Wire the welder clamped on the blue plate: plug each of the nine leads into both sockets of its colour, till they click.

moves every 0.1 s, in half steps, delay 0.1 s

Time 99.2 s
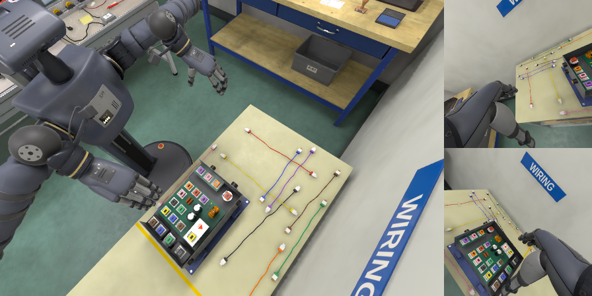C564 R437624284500600500593500464096t515488623i521606624m504606625r487607622l472604602e361609241 L477634371500600500407500536096t515512623i521394624m504394625r487393622l472396602e460612457

hold
Lm500502500
Li498500500m500519499r500511501l500502501
Li496500500m500544485r500542494l502524507
Li495500500m501554462r502563467l506554496
Lm502539457r503549448l507560468
Li498500500m502516470r502521458l505537455
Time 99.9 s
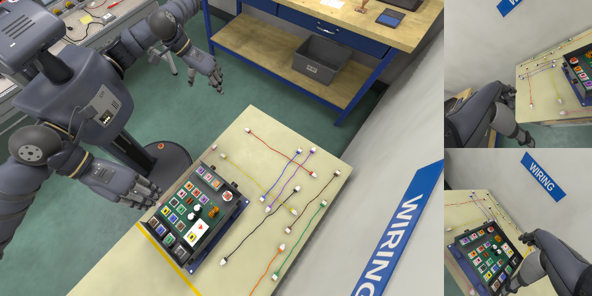C564 R437624284500600500593500464096t515488623i521606624m504606625r487607622l472604602e361609241 L477634371500600500407500536073t515512623i516396624m505453590r489458589l477452596e460612457

Lm501504488l501510466
Lm500501494
Lm500500496r500500498l500498495
Rm500498500 Lr500500498l500499497
Ri498500500m500481499r500489501l500498501 Lr500500498l501500498
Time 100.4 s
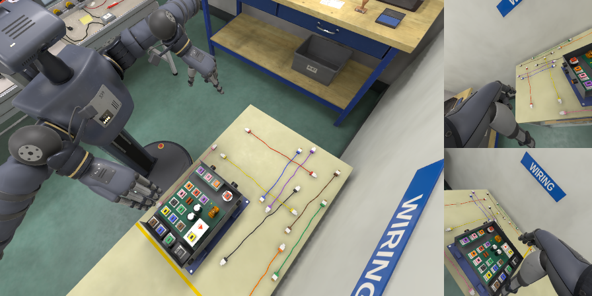C564 R437624284500600500593500464096t515488623i521606624m504606625r487607622l472604602e361609241 L477634371500600500407500536072t515512623i515394624m506456575r490460569l478461561e460612457

Ri496500500m500456485r500458494l502476507 Lr500500498
Ri495500500m502446462r502437467l506446496
Rm502461457r503451448l507440468
Ri498500500m502484470r502479458l505463455 Lr500499499
Rl501490466
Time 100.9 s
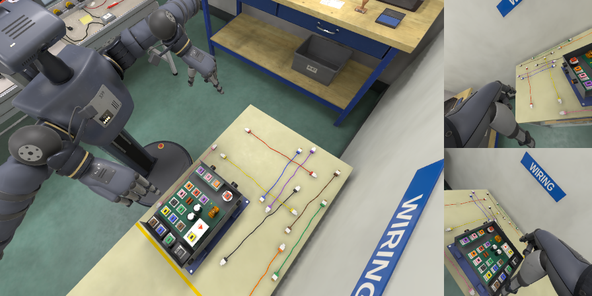C564 R437624284500600500593500464071t515488623i516604624m506544581r490539574l479538576e361609241 L477634371500600500407500536072t515512623i515394624m506456575r490460567l479461560e460612457

Rm500499494l500501485
Rm500500496r500500498l501500496
Rr500500498l501500498 B500500503
Rr500500498 B500500510
Rr500500498 B500500521
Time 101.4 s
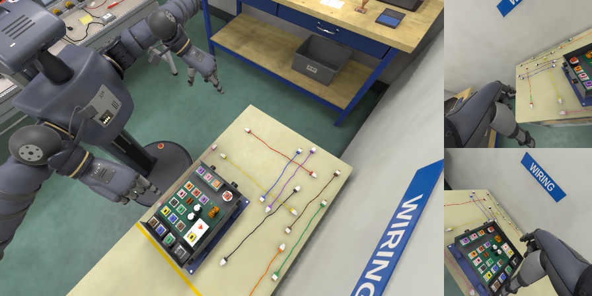C564 R438624284500600500594500465072t515488623i515606624m506544575r490539569l479538561e362609241 L477634373500600500406500535072t515512623i515394624m506456575r490460567l479461560e459612458

Rl500501499 B500500532
R502500503 L501500504 B500500542
Rr500501499 B500500550
L500500503 B500500557
R500498503r500501499 B500500564
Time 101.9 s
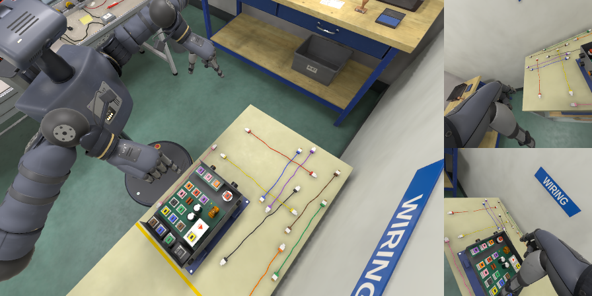C564 R452624300500600500598500480072t515488623i515606624m506544575r490540567l479539560e385609245 L477634394500600500402500519072t515512623i515394624m506456575r490460567l479461560e444612475

B500500570
L500500503 B500500575
R500500503 B500500577
B500500579
R500500500 B500500580
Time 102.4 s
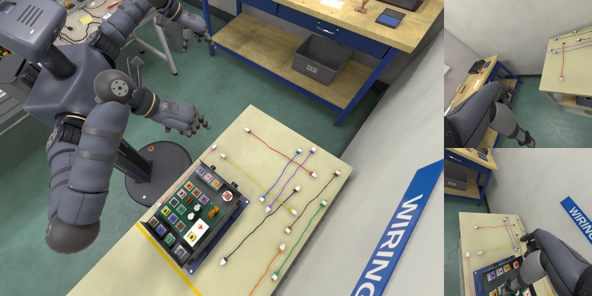C564 R470624332500600500600500509072t515488623i515606624m506544575r490540566l479539560e421609260 L467634429500600500400500491072t515512623i515394624m506456575r490460567l479461560e413612497

B500500579
B500500576
B500500572
B500500567
B500500561
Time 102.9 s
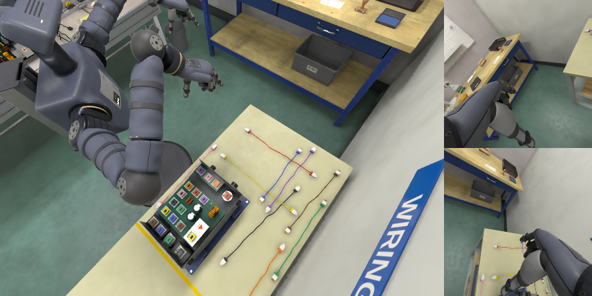C564 R478624367500600500593500536072t515488623i515606624m506544575r490540566l479539560e451609284 L448634459500600500407500464072t515512623i515394624m506456575r490460567l479461560e377612510

B500500553
B500500545
R499500496 B500500536
B500500526
L502500496 B500500515
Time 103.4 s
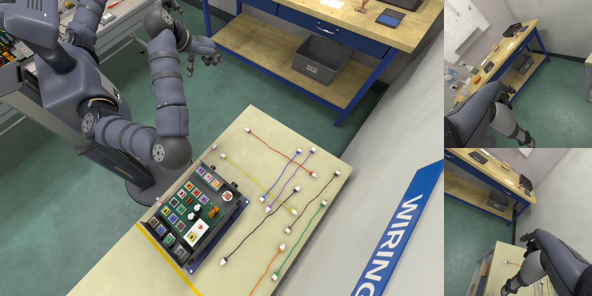C564 R478624387500600500586500551072t515488623i515606624m506544575r490540566l479539560e464609301 L433634474500600500414500449072t515512623i515394624m506456575r490460567l479461560e355612512

R500500497 B501500506
B506500500
B515500499
L504500502 B526500499
B536500500
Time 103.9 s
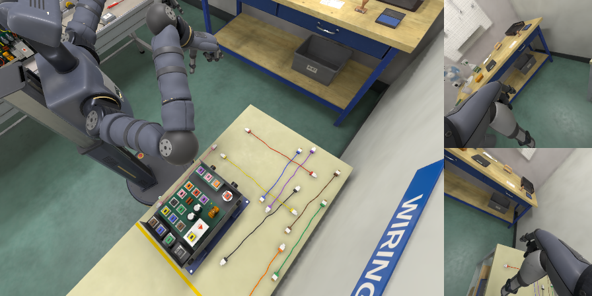C564 R482623391500600500586499552072t515488623i515606624m506544575r490540566l479539560e470609305 L437633476500600500414500448072t515512623i515394624m506456575r490460567l479461560e360612516

B545500500
B553500500
B559500500
B563500500
B565500500
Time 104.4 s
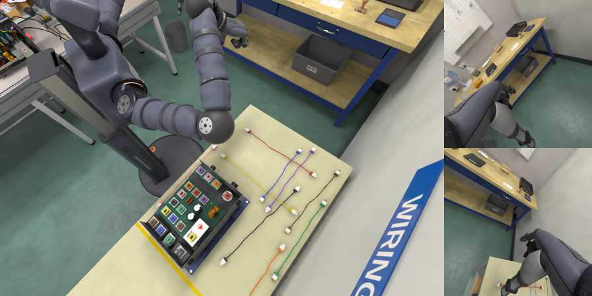C564 R508624406500600500586500552072t515488623i515606624m506544575r490540566l479539560e495609321 L463633492500600500414500448072t515512623i515394624m506456575r490460567l479461560e385612531

B567500500
B566500500
B564500500
B561500500
B556500500
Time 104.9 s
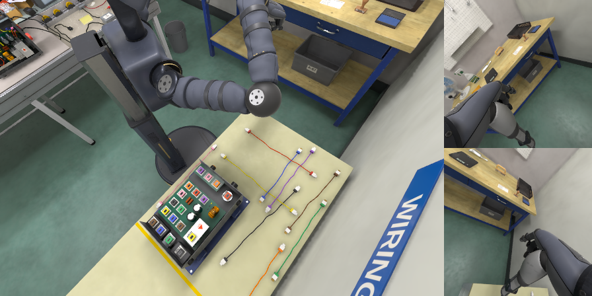C564 R539624425500600500586500552072t515488623i515606624m506544575r490540566l479539560e526609339 L494634511500600500414500448072t515512623i515394624m506456575r490460567l479461560e415612549

B548500500
B540500500
B531500500
B521500500
B510500500
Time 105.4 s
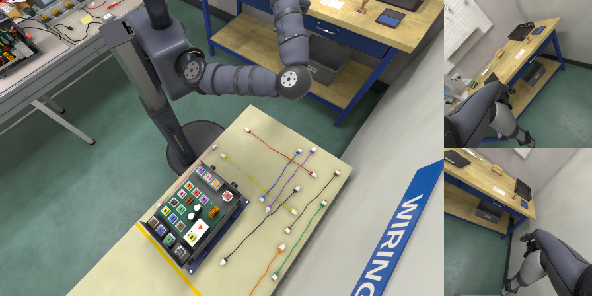C564 R557624436500600500586500552072t515488623i515606624m506544575r490540566l479539560e543609349 L512634521500600500414500448072t515512623i515394624m506456575r490460567l479461560e433612559

B503500498
B500500493
B499500487
B499500480
B500500474
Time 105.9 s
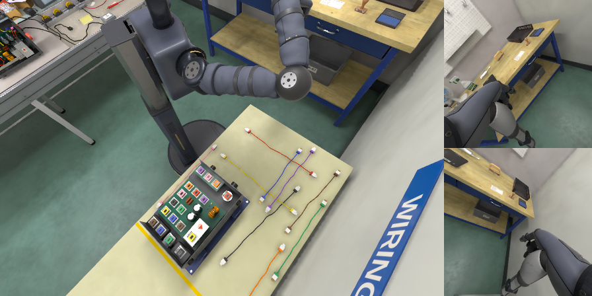C564 R556624431500600500587500549072t515488623i515606624m506544575r490540566l479539560e541609346 L515634518500600500413500451072t515512623i515394624m506456575r490460567l479461560e438612559

R500500497 L502500499 B501500468
L500500497 B500500462
B500500456
B500500451
R500500497 B500500446
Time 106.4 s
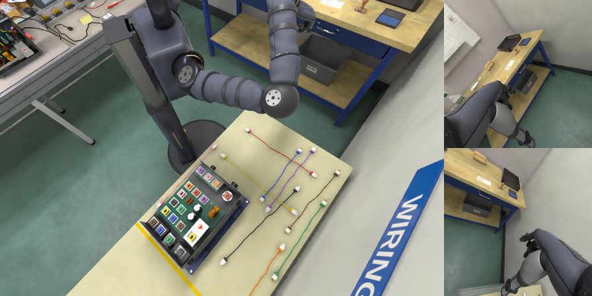C564 R556624412500600500594500535072t515488623i515606624m506544575r490540566l479539560e528609330 L528634504500600500406500465072t515512623i515394624m506456575r490460567l479461560e458612557

L502500499 B500500441
B500500436
B500500432
B500500429
B500500426
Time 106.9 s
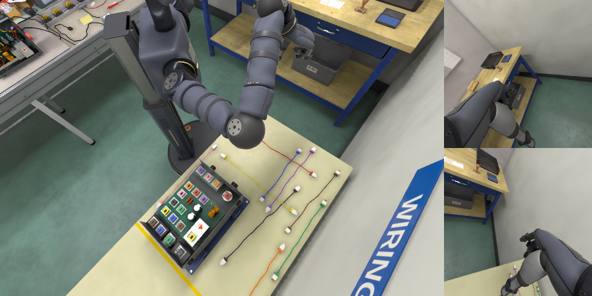C564 R549624381500600500599500511072t515488623i515606624m506544575r490540566l479539560e501609308 L545634477500600500401500489072t515512623i515394624m506456575r490460567l479461560e490612545

B500500423
B500500420
L499500498 B500500418
B500500416
B500500416
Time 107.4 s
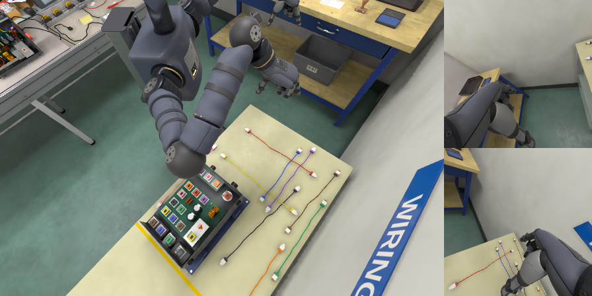C564 R530624347500600500598500480072t515488623i515606624m506544575r490540566l479539560e463609292 L555634440500600500402500520072t515512623i515394624m506456575r490460567l479461560e524612521

R497498500 B500500415
B500500415
B500500416
B500500417
B500500419
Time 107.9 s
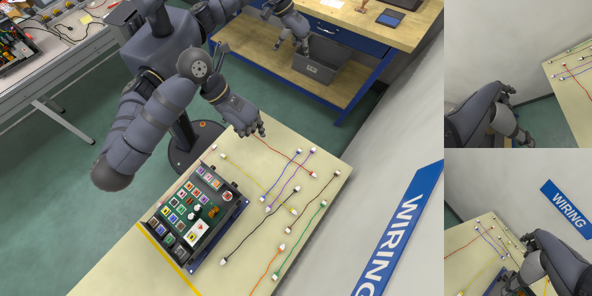C564 R500624319500600500587500450072t515488623i515606624m506544575r490540566l479539560e419609288 L554634400500600500413500550072t515512623i515394624m506456575r490460567l479461560e549612487

B500500421
B500500423
B500500426
R500500500 B500500430
B500500434
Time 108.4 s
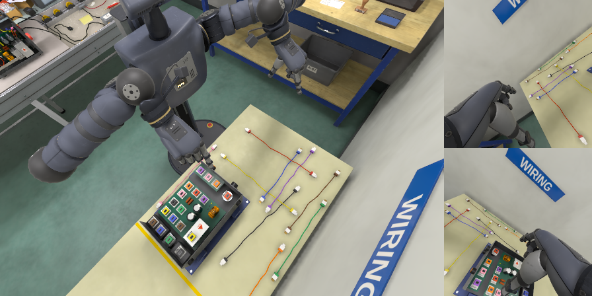C564 R467624303500600500569500428072t515488623i515606624m506544575r490540566l479539560e381609297 L541634365500600500431500572072t515512623i515394624m506456575r490460567l479461560e562612450

R501500502 B500500438
B500500442
B500500447
L501500502 B500500453
B500500459
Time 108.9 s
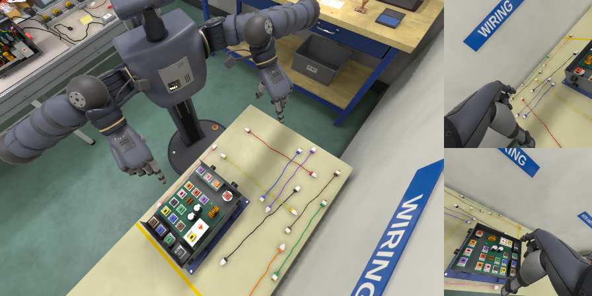C564 R441624298500600500552500415072t515488623i515606624m506544575r490540566l479539560e355609310 L526634343500600500448500585072t515512623i515394624m506456575r490460567l479461560e565612421

B500500464
R503500500 B500500470
L501500502 B500500476
B500500483
R503500500 L502500503 B500500489
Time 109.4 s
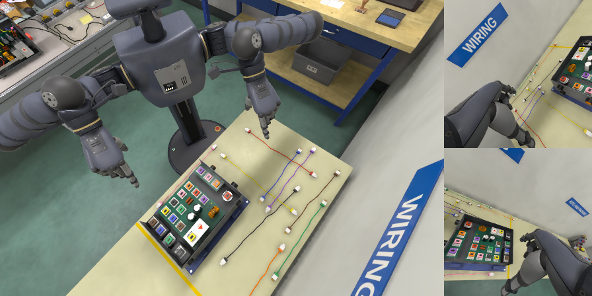C564 R427624297500600500543500410072t515488623i515606624m506544575r490540566l479539560e343609319 L517634333500600500457500590072t515512623i515394624m506456575r490460567l479461560e563612407

hold
hold
R501498502
hold
hold
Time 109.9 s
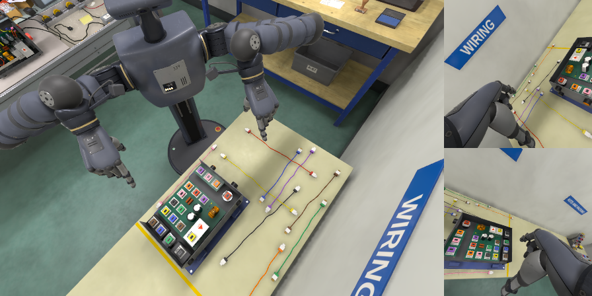C564 R427624298500600500542500409072t515488623i515606624m506544575r490540566l479539560e343609320 L517634333500600500458500591072t515512623i515394624m506456575r490460567l479461560e563612407

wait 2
R504502502502500499500
R508506504506500495500
R515510507511500492500
R521512512516500488500
R528514515522500482500
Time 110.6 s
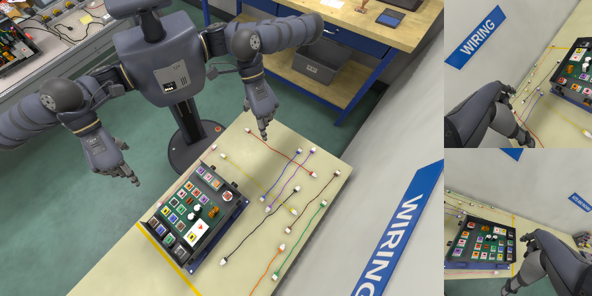C564 R430626299506600508542505409072t515488623i515606624m506544575r490540566l479539560e343610319 L517634333500600500458500591072t515512623i515394624m506456575r490460567l479461560e563612407

R533516518526502478500e499508498
R538516522532504477500e499508498
R544514527537504473500e499514496
R548512529545506470500e501516494
R550504528553510467500e501518494
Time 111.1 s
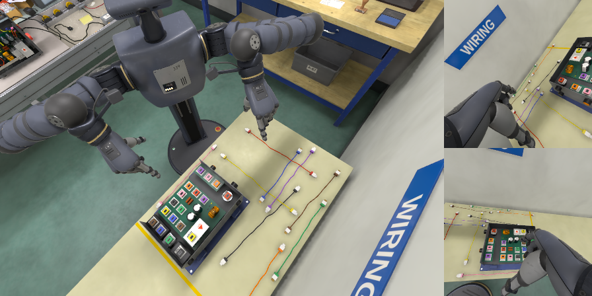C564 R442629307529588538542524413072t515488623i515606624m506544575r490540566l479539560e343614317 L517634333500600500458500591072t515512623i515394624m506456575r490460567l479461560e563612407

R553496529559514465500e500524493
R553490526565518463500e504524492
R554480517572524463500e501522494
R552470504579528463500e501526494
R548462488586532462500e503530493
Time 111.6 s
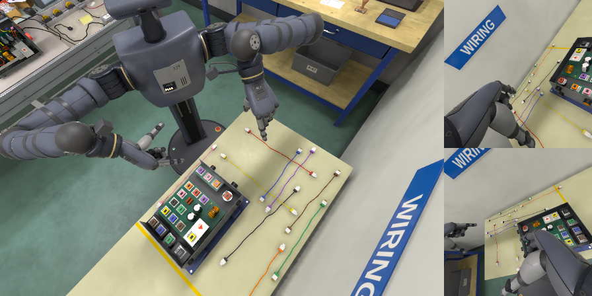C564 R458623314562535570542561432072t515488623i515606624m506544575r490540566l479539560e344620316 L517634333500600500458500591072t515512623i515394624m506456575r490460567l479461560e563612407

R544458468592536463500e501530494
R536458444599540466500e499532496
R526464417606544466500e498536497
R517476389611548467500e494538499
R502498366618552469500e499536498
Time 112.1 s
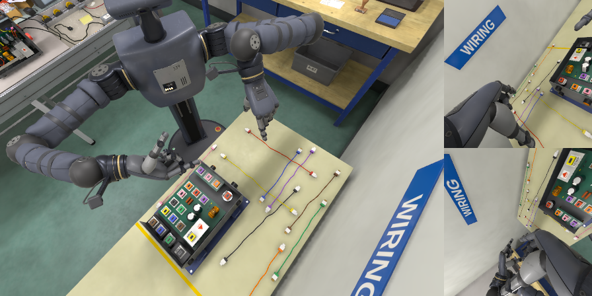C564 R468610294583454532551585489072t515488623i515606624m506544575r490540566l479539560e344629314 L517634333500600500458500591072t515512623i515394624m506456575r490460567l479461560e563612407

R487524349620554468500e497538502
R474536354604554470500e494530502
R469520389566552475500e496512501
R474484437522550482500e495494504 Le499500498
R480460472494548492500e495486504
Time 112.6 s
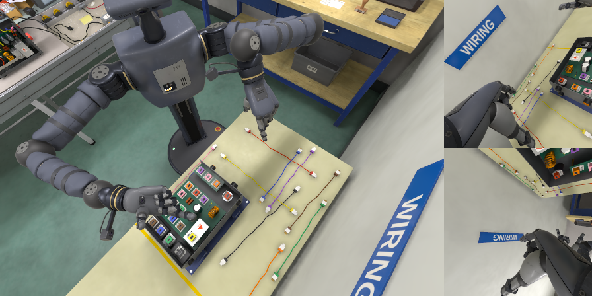C564 R461613258561438451576563516072t515488623i515606624m506544575r490540566l479539560e343634315 L517634333500600500458500591072t515512623i515394624m506456575r490460567l479461560e563612407

R476456488484546502500e495482504
R469460491485548506500e495480504
R463474492489548513500e494480505
R458484496491548519500e494480505
R453494499496546522500e498480504
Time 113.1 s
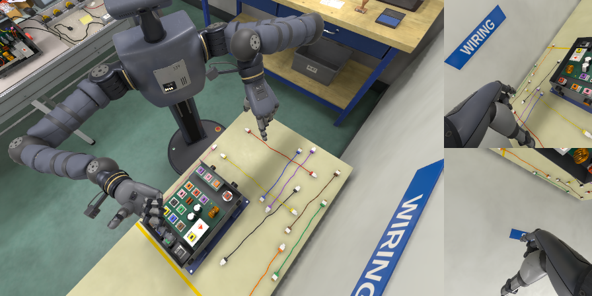C564 R452604255542436436568569476072t515488623i515606624m506544575r490540566l479539560e342629316 L517634333500600500458500591072t515512623i515394624m506456575r490460567l479461560e563612407

R445498495512544513500
R445506478546534479500
R460514465573520440500
R479520461580508420500
R491522467578504417500
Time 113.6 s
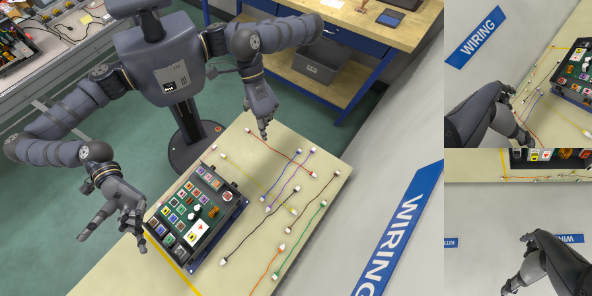C564 R439608247510468406582556489072t515488623i515606624m506544575r490540566l479539560e342627315 L517634333500600500458500591072t515512623i515394624m506456575r490460567l479461560e563612407

R497518475576506418500e510510493
R501514484575506419500e506506495
R506510491573506420500
R508504494573506423500
R508500497571506427500
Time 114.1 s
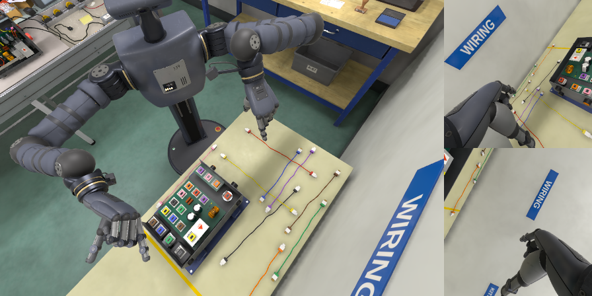C564 R439614243505535406599485500072t515488623i515606624m506544575r490540566l479539560e345630314 L517634333500600500458500591072t515512623i515394624m506456575r490460567l479461560e563612407

R510494500567506429500
R510490503567504432500
R508492501566504435500
R502512499571508444500
R493552500577510467500
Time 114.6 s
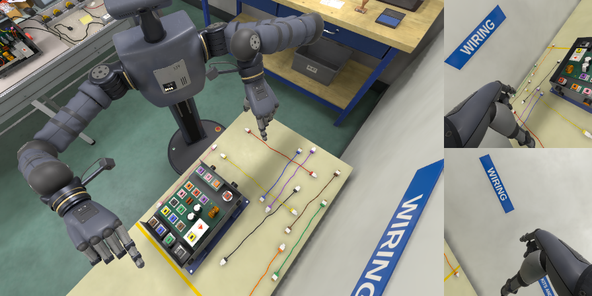C564 R442616245536574443572439467072t515488623i515606624m506544575r490540566l479539560e347635313 L517634333500600500458500591072t515512623i515394624m506456575r490460567l479461560e563612407

R485588506573508492500
R482598516563502509500
R480592524555500515500
R481578528548498515500
R481566528542498514500
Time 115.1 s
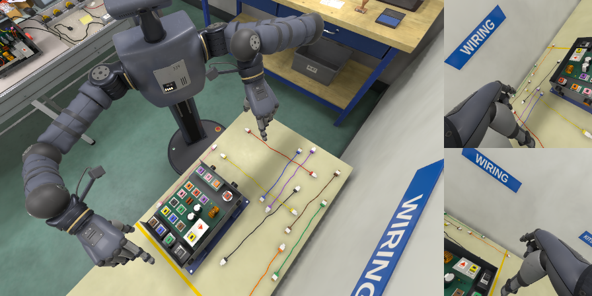C564 R437640251532594492572470437072t515488623i515606624m506544575r490540566l479539560e347638312 L517634333500600500458500591072t515512623i515394624m506456575r490460567l479461560e563612407

R482554530537496510500
R485542528533496508500
R486532525527498507500
R488526521522498506500
R492518516516498506500
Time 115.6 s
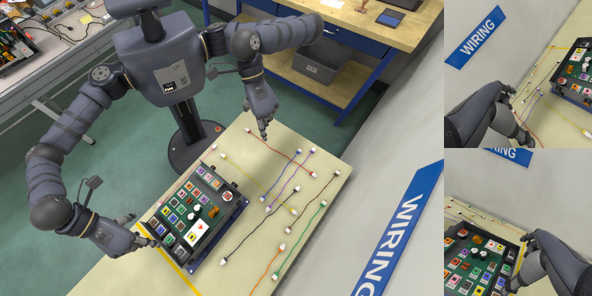C564 R433651259525595521574495433072t515488623i515606624m506544575r490540566l479539560e347639312 L517634333500600500458500591072t515512623i515394624m506456575r490460567l479461560e563612407

R495512511511498505500
R497506507
hold
hold
Rt500501500i500499500 Lt500499500i500501500
Rt500509502i500491502 L499502496501502502500t500491502i500509502
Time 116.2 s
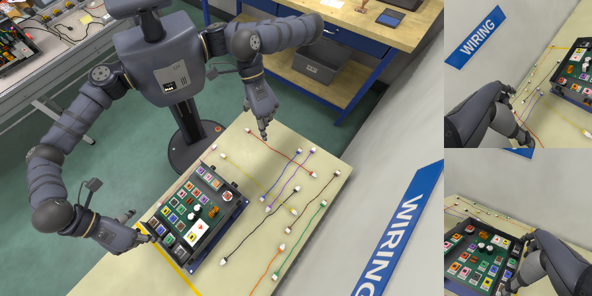C564 R432653261523594525575500434072t515488623i515605624m506544575r490540566l479539560e348640312 L517634333500600500458500591072t515512623i515395624m506456575r490460567l479461560e563612407

Rt500513501i500488501 L499506491502506506500t500487501i500512501
Rt500514501i500485501 L498510484504512512500t500486501i500515501
Rt500511500i500488500 L498514477504516516500t500489500i500512500
Rt500504500i500495500 L499518471506520523500t500496500i500505500
Rt500505500i500496500 L498522467508524524500t500495500i500504500
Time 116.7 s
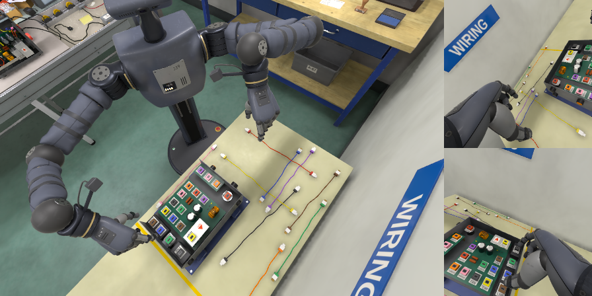C564 R432653261523594525575500434045t515505625i515587625m506544575r490540566l479539560e348640312 L516636329490599504468493594045t515495625i515413625m506456575r490460567l479461560e564617406

R500500500502500499500t500502500 L497522465508526524500t500498500r500500499
Rt500506500i500493500m500500498r500500498l500500498 L494522465506526525500t500494500i500507500m500500498r500500498l500499498
Rt500499500i500499500m500500499r500500499l500500499 L494524465507524527500t500501500i500501500m500500499r500500499l500499500
Rt500504500i500496500 L494524465509524526500t500496500i500504500l500500499
Rt499500500i500503500m500500501r500500501l500500501 L494524465508524524500t499500500i500497500m500500501r500500501l500500501
